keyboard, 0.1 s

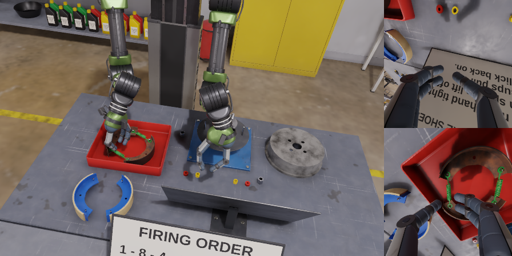R -207 878 860, 0 100 0, 54 0 84, 24, tips 0 -21 146, 12 20 146, -12 20 146. L 110 811 712, -29 89 -35, 95 25 -16, 16, tips 0 17 145, 12 -17 147, -12 -16 146. Base. Camera 1821, 5 67 74, 100 -7 0

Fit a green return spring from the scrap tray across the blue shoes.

R> f6
